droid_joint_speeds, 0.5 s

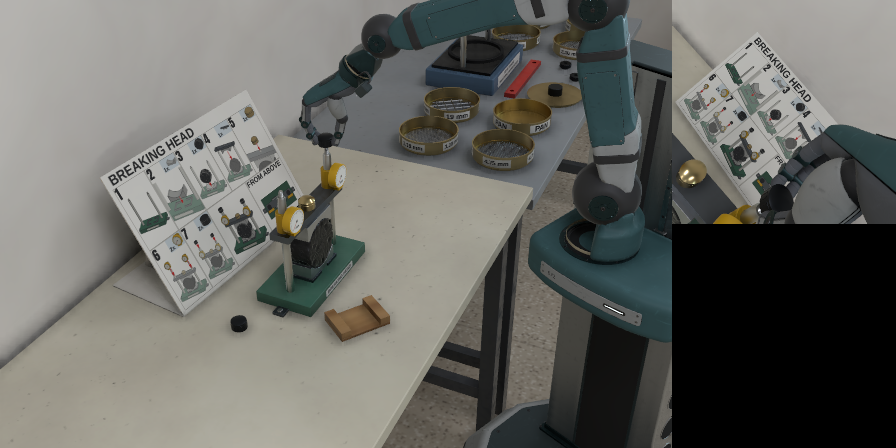R joints 60 3 107 32 0, 329 -441 269, 0 0 -100, 49 -87 1, 22, tips 15 27 124, 21 64 125, 4 65 125. Torso joints 546. Base. Camera 1176 681 1013, -51 -66 -56, -77 63 -5

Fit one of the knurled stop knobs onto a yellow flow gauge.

[0.00, 0.00, 0.02, -0.02, 0.07, 0.92, 0.000, 0.000, 0.000, 0.000, 0.000, 0.000, 0.000, 0.000, 0.000, 0.000, 0.000, 0.000, 0.000]
